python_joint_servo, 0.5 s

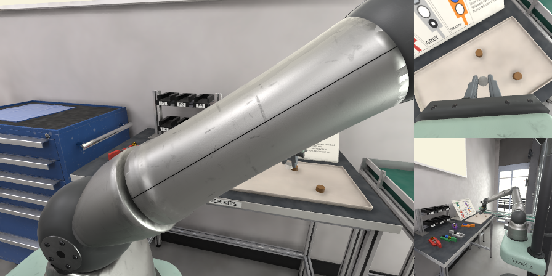R joints 87 54 75 113 -89 45 -121, 530 -313 74, 46 -24 -86, -46 -89 0, 22. Torso joints 482. Base. Camera -149 -199 385, 91 22 -35, 24 -97 1
arm.servo_j([1.512, 0.947, 1.313, 1.964, -1.548, 0.789, -2.117])
arm.gripper.move(0.022)
torso.move(0.482)
base.move(0.000, 0.000, 0.000)

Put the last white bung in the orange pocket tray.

arm.servo_j([1.413, 0.876, 1.372, 2.155, -1.623, 0.794, -1.908])
arm.gripper.move(0.000)
